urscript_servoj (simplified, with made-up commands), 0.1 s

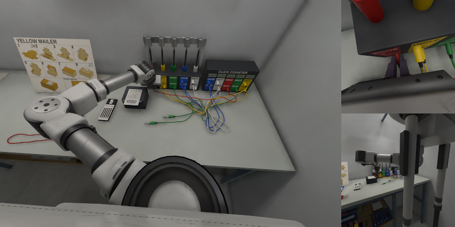R joints -67 95 101 102 107 53 137, 838 145 41, 51 -1 -86, 0 -100 2, 9. Torso joints 603. Base. Head 4 54. Camera 243 5 584, 59 4 -81, 6 -100 0
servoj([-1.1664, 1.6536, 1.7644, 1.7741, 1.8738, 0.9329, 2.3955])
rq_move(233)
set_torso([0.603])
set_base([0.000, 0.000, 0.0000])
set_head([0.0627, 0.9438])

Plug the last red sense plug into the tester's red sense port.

servoj([-1.1671, 1.6539, 1.7646, 1.7747, 1.8706, 0.9342, 2.3979])
rq_move(198)
set_base([0.000, 0.000, 0.0001])
set_head([0.0600, 0.9420])
